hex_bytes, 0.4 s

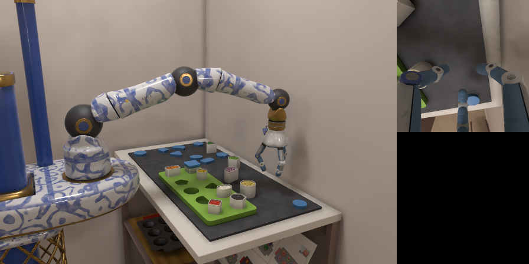R 271 453 1145, 0 100 0, 95 0 -30, 54, tips 0 -35 147, 30 17 147, -30 17 146. Base. Camera 542, 0 27 96, 100 0 0

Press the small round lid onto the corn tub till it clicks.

8008008008008008009F380080080080080080080080080080B4027F4
